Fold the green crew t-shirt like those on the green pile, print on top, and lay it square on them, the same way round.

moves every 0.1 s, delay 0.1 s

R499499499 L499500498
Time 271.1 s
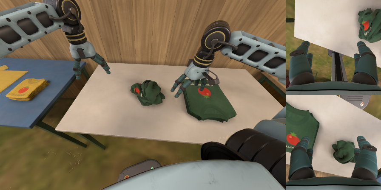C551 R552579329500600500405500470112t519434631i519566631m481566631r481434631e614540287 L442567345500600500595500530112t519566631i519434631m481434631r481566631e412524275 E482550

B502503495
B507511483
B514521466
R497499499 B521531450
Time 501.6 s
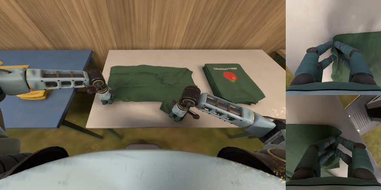C558 R549638304500600500437500422000t519498630i519514630m481510629r481495629e614581263 L446637328499600501501499600000t518509631i519494632m481504627r481518629e391546288 E500558

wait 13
R500498498 L499500499
R500495497 L499498499
R500492496 L498496499499499499500
R501491495 L498494498
R502492494 L498493498
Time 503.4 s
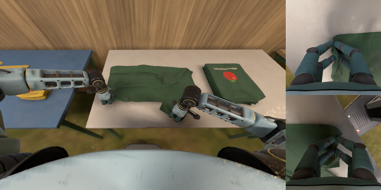C558 R549636303500600500437500422000t519498630i519514630m481510629r481495629e614581263 L445637328499600500500500600000t518509631i519494632m481504627r481517629e391546288 E500558

R503494493 L499494497
R504495492 L498494498
R505495492 L498495497
R505495492 L497495497
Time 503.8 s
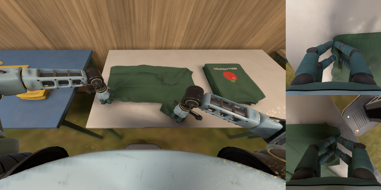C558 R550634301500600500437500422000t519498630i519514630m481510629r481495629e616579262 L445635327500600500500500600000t518509631i519494632m481504627r481517629e390545287 E500558

R504496492 L497495497
R503497494
hold
hold
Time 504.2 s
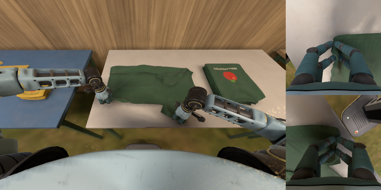C558 R551633299500600500437500422000t519498630i519514630m481510629r481495629e618577260 L444634327500600500500500600000t518509631i519494632m481504627r481517629e389545285 E500558

hold
R500500499
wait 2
R501489503499496500500 L499495503
R501479508499492500500 L499490508
R501471512500490500500e498491512 L499487510
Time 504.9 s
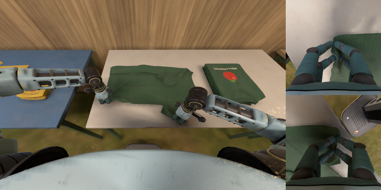C558 R552632299500600500437500422000t519498630i519514630m481510629r481495629e618577260 L444633327500600500500500600000t518509631i519494632m481504627r481517629e389545285 E500558

R501469514500489500500 L500488509
R500470515500489500500 L500489508
R500471516500489500500 L500489507
R500472518500489500500 L500489508
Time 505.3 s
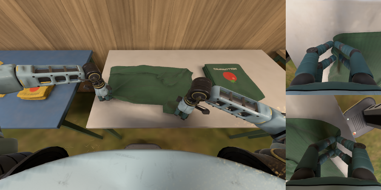C558 R552623303500600500448500415000t519498630i519514630m481510629r481495629e617575264 L444630330500600500500500600000t518509631i519494632m481504627r481517629e390544286 E500558

R500473520500489500500 L500490509
R500474523500489500500 L500491510
R499476525500489500500e491494521 L500491511
R499478526500489500500e492489522 L499492512
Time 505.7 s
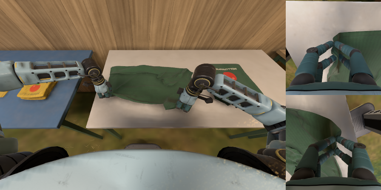C558 R552614310500600499459499409000t519498630i519514630m481510629r481495629e615574270 L444627333500600500500500600000t518509631i519494632m481504627r481517629e390543287 E500558

R500479528501489500500e492485522 L500492511
R500481530501489500500e493484521 L500494512
R500483531501489500500e492482521 L500494512
R500485532500489500500e490484521 L500495513
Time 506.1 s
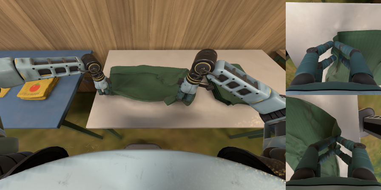C558 R552607319500600499471499404000t519498630i519514630m481510629r481495629e612570277 L444624337500600500500500600000t518509631i519494632m481504627r481517629e392542288 E500558

R500487533501489500500e489486520 L500495513
R500489534501489500500e488487519 L500496514
R500491535501489500500e487487519 L500497514
R500493536501489500500e485489519 L500498514
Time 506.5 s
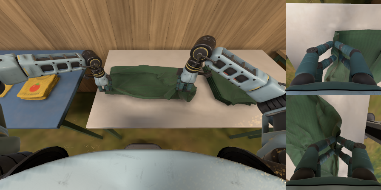C558 R552602331500600499484499401000t519498630i519514630m481510629r481495629e609564283 L444623342500600500500500600000t518509631i519494632m481504627r481517629e394542290 E500558

R501495534501490500500 L500499513
R500497524501493500500 L500499509501500500500
R500499512
hold
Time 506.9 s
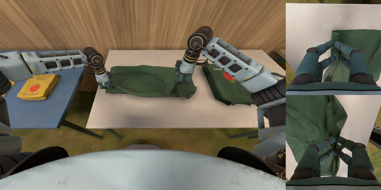C558 R552601342500600499496499400000t519498630i519514630m481510629r481495629e604562289 L444623347500600499500501600000t518509631i519494632m481504627r481517629e396542292 E500558

hold
hold
hold
hold
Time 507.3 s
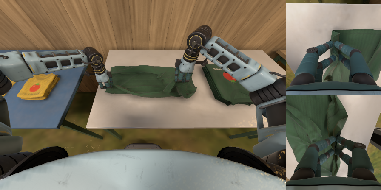C558 R552601343500600500497500400000t519498630i519514630m481510629r481495629e604562290 L444622347500600500500500600000t518509631i519494632m481504627r481517629e396542292 E500558

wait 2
R500499498 L500499498
R500499497 L500499497 B502500500
R500499495 L500499495 B504500500
R500500493 L500500493 B506500500
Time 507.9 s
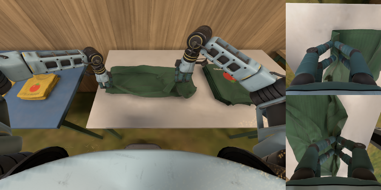C558 R552601343500600500496500400000t519498630i519514630m481510629r481495629e604562290 L444622347500600500500500600000t518509631i519494632m481504627r481517629e396542292 E500558

R500500491 L500500492 B507500500
R500500489 L500499489 B509500500
R500499487 L500499487 B510500501
R501499485 L500499485 B512500501
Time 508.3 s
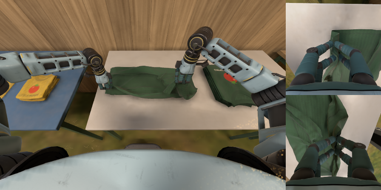C558 R552601341500600500496500400000t519498630i519514630m481510629r481495629e605562288 L444622345500600500500500600000t518509631i519494632m481504627r481517629e395542291 E500558

R500499484 L500500484 B513500500
R500500482 L500500483 B514500500
R501500481 L500500482 B515500500
R500500479 L500499480 B516500501
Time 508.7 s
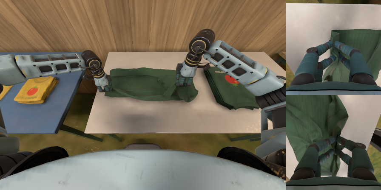C558 R552601336500600500496500400000t519498630i519514630m481510629r481495629e608562286 L444622340500600500500500600000t518509631i519494632m481504627r481517629e392542289 E500558

R501499479 L500499479499501500500 B517500501
R500500479 L500500479 B517500501
R500499478 L500500478 B517500500
R500500478 L501500478 B517500500
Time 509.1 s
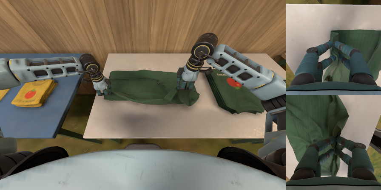C558 R552601329500600500496500400000t519498630i519514630m481510629r481495629e611562283 L444622333500600500500500600000t518509631i519494632m481504627r481517629e390542286 E500558

R500499477 L501499478 B518499501
R500500478 L501499479 B518499501
R501500479 L500499480e493498491 B517500501
R501500480 L500500480e493498491 B516500500
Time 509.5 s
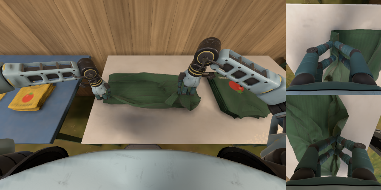C558 R552601322500600500496500400000t519498630i519514630m481510629r481495629e614562279 L444622326500600500501500600000t518509631i519494632m481504627r481517629e387542282 E500558

R500499480 L500500480e494498492 B515500500
R500499481 L500500481 B514500500
R501500482 L501499483500500500500 B513500501
R500499484 L500499485 B512500501
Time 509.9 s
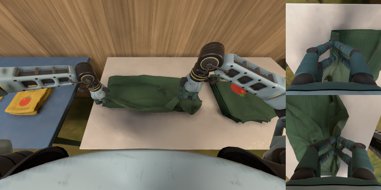C558 R552601316500600500496500400000t519498630i519514630m481510629r481495629e616561276 L444622320500600500501500600000t518509631i519494632m481504627r481517629e384541279 E500558

R500499486 L500499487 B511500500
R500499488 L500500488 B509500500
R500500489 L500500489 B507500500
R500500491 L500500491 B505500500
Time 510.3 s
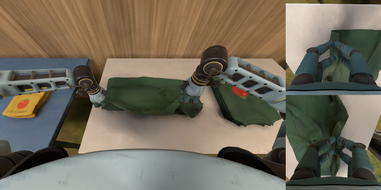C558 R552601311500600500496500400000t519498630i519514630m481510629r481495629e617560273 L444622316500600500501500600000t518509631i519494632m481504627r481517629e383542277 E500558

R500499493 L500499493 B504500500
R500499496
hold
hold
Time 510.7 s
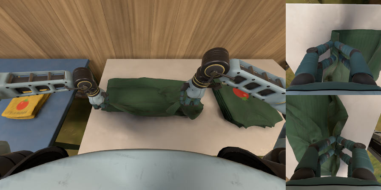C558 R552601309500600500496500400000t519498630i519514630m481510629r481495629e618560273 L444622313500600500501500600000t518509631i519494632m481504627r481517629e382542276 E500558

hold
hold
hold
hold
hold
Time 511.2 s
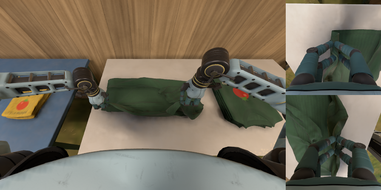C558 R552601309500600500496500400000t519498630i519514630m481510629r481495629e618560273 L444622313500600500501500600000t518509631i519494632m481504627r481517629e382542276 E500558

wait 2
R501500510499497500500 L497500503498500500500
R502501522497494500500 L494501508496500500500
R502503533495491499500 L492502513494500500500
R502505536495489499500 L492502515494500500500m500529473
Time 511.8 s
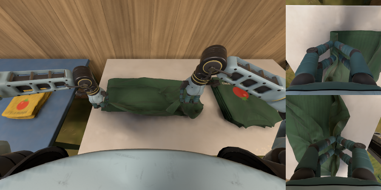C558 R553601313500600498500498400000t519498630i519514630m481510629r481495629e617561275 L443622315500600497500503600000t518509631i519494632m481504627r481517629e382542277 E500558

R502507536495489499500 L492503515494500500500
R502509534495489499500 L492503513494500500500
R501511533496489499500e483499521 L494504512494500500500
R501514533496489499500e482497521 L497505513494500500500
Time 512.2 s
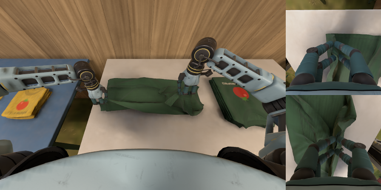C558 R553603325502600491513490401000t519498630i519514630m481510629r481495629e611563281 L440624320500599489501511599000t518509631i519494632m481504627r481517629e384542279 E500558

R501516532496489499500e482497520 L499506513494500501500
R501518531495489500500 L500506513494500501500
R500520529496489500500 L500507512494500500500
R500521527496489500500 L500507511494500500500
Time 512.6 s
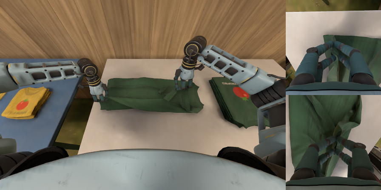C558 R554609336504599484525484405000t519498630i519514630m481510629r481495629e605562288 L440626324499598482501518598000t518508631i519494632m481504627r481517629e388543284 E500558

R500523525496489499500 L500508510494500500500
R500524523496489499500 L500509509494500500500
R500526521496489499500 L500509509494500500500
R500527519496489499500 L500510508494500500500
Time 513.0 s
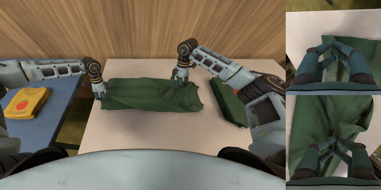C558 R554617344506598479537478410000t519498630i519514630m481510629r481496629e598564294 L440628328500597474501526597000t518508631i519494632m481504627r481517629e392545289 E500558

R500528517495488499500 L500510507494500500500
R500529515495488499500 L500511506494500500500
R500530512496489499500 L501511506494500500500
R500529509496490499500 L500510505495500500500
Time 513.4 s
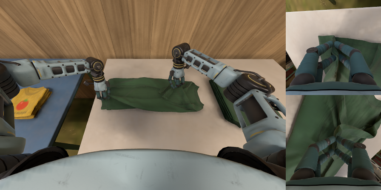C558 R554626350510596474548472417000t519498630i519514630m481510629r481496629e589566299 L440632330500594467501533594000t518508631i519493632m481504627r481517629e397547293 E500558

R501521505498493499500 L501507502496500500500
R500511502499496500500
L500501499
hold
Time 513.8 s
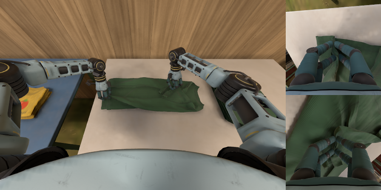C559 R554633352513595472554469422000t519498629i519514630m481510629r481496629e582568301 L440635331500593462501538593000t518508631i519493632m481504627r481517629e400550295 E500558

hold
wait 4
R502500498 L500500498
R503501498 L499501497
R503503497 L498503497
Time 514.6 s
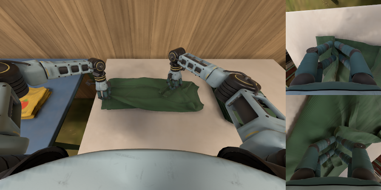C558 R554633352513595472554470422000t519498629i519514630m481510629r481496629e582568301 L440635331500593463501537593000t518508631i519493632m481504627r481517629e400550295 E500558

R503503497 L498503497
hold
hold
hold
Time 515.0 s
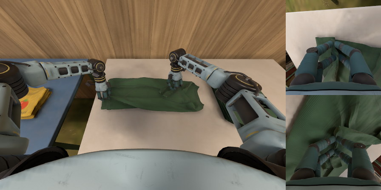C558 R555634352513595472554470422000t519498629i519514630m481510629r481496629e583569300 L439636331500593463501537593000t518508631i519493632m481504627r481517629e400550295 E500558

hold
R501500499t499525482i500461472m500465474r500534472 L500500498t500469480i500543463m500528474r500465478
Rt499514489i500470482m500475484r500523483 Lt500479487i500532476m500517485r500473486
Rt499492499i500494496m500498498r500498498 Lt500501497i500504494m500491500r500493498
Rt500476502i500512501m500516502r500479502 Lt500518500i500481499m500470505r500509502
Rt500474502i500517502m500520502r500476502 Lt500521500i500477499m500467505r500512502
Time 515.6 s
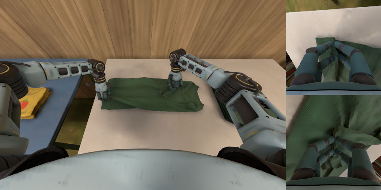C558 R555634352513595472554470422001t519494629i519511628m481510628r481494628e583569300 L439636330500593463501537593000t518509630i519493630m481500626r481516629e400550295 E500558

R499498500t500479502i500518503m500520503r500477503 L500499500t501520501i500476501m500471504r500514503
R496490505501500501500t500492500i500509501m500509501r500489501 L500495506t500508500i500488500m500487501r500508501
R494480510503500502500t500499500 L499492512i500497500m500496500r500506501
R495470510507499503500r500501500 L500486515t500501501m500501500r500505501
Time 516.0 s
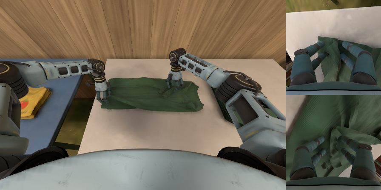C558 R554633353512595472555470422041t519471631i519528631m481529631r481471631e583568301 L439635332500593463501537593042t518529631i519471631m481471631r481527631e400550295 E500558

R499464505509499504500r500501500 L500481512t500498500i500504499m500505499r500496499
R506463497510498504500 L501477509t500493499i500510498m500511498r500487498
R512467490508497504500 L502476507t500499500i500500501m500501500r500499500
R520473485506495503500 L502476507i500498501m500497500e506490504
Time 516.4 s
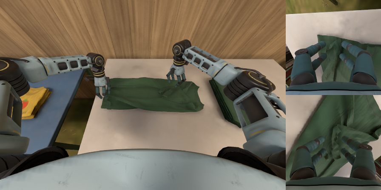C558 R554622355509598482557481420040t519472631i519528631m481528631r481472631e588564299 L439629336500593463501537593033t518526630i519476630m481477630r481523630e401548296 E500558

R526479481504493503500 L502477508m500495501e506490504
R530483478502492503500 L503477507502501500500e504487502
R532484477502492503500 L505477506504502500500e501489500
R532484476502491502500 L506477504506503499500i500499500m500499500e498489498
